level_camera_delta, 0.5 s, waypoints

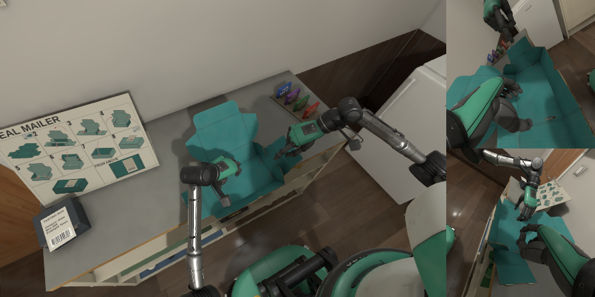R 240 640 384, -9 100 -1, -99 -9 -14, 0, tips 33 78 94, 29 110 121, 5 41 64, -10 38 59, -22 37 54. L 18 710 315, 2 100 6, -74 6 -67, 63, tips 15 -8 124, 21 -86 126, 4 -85 125, -13 -86 122, -28 -88 109. Base. Camera 1578, 0 85 53, 100 0 0

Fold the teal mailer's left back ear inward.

R469499500500490500500t500500500i499501500m500500500r501499500l500501501 L428491460500460494500t501500500i500499500m500500500r500500500l500500500 B500500500
